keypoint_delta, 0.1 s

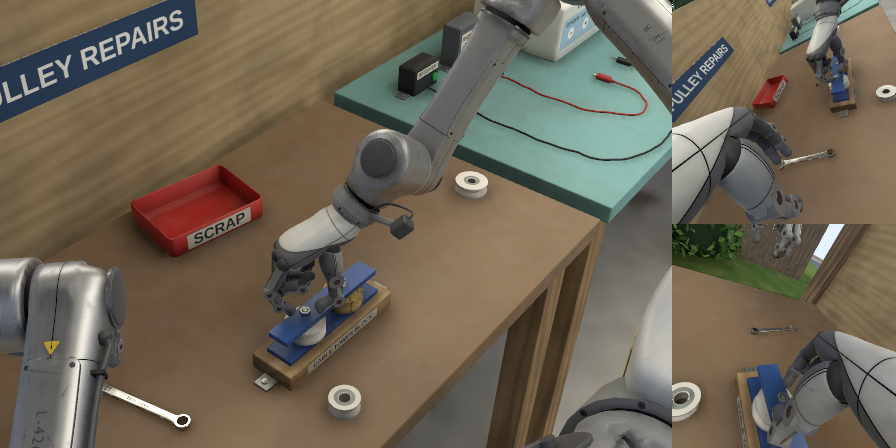R -34 785 820, -3 99 -14, -98 -5 -18, 13, tips 16 31 123, 18 72 124, 6 47 80, -11 44 71. L -250 680 606, 0 100 0, -8 0 -100, 47, tips 13 -19 134, 26 -82 135, 6 -82 135, -11 -44 71. Base. Camera 861, 0 61 79, 100 -1 0

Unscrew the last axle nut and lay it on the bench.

R500500499495499500504500501t501502500i500498500m500500500r500500500 L500500499500500505500500496t500499499m500500500r500500500 B500500500
